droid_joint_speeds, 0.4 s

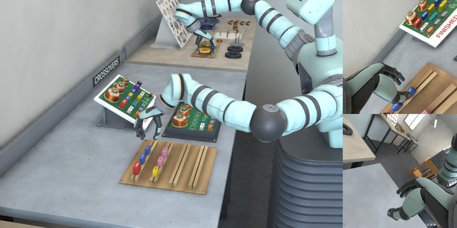R joints 132 76 -135 68 -115 152 -63, 471 -469 995, 0 0 -100, -100 0 0, 39, tips 12 13 105, 18 65 105, 3 65 105. L joints 86 65 -60 90 90 -76 59, 659 224 923, 0 0 -100, -98 18 0, 27, tips 13 -20 105, 20 -59 105, 5 -59 105. Torso joints 156. Base. Camera 540 1414 1538, 4 -91 -41, -100 -5 1

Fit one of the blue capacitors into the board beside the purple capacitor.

[0.00, 0.00, 0.00, 0.00, 0.00, 0.00, 0.00, 0.51, 0.000, 0.000, 0.000, 0.000, 0.000, 0.000, 0.000, 0.000, 0.000, -0.09, -0.01, 0.00, -0.05, -0.08, 0.11, -0.08, 0.67, 0.000, 0.000, 0.000, 0.000, 0.000, 0.000, 0.000, 0.000, 0.000, 0.000, 0.000, 0.000, 0.000]
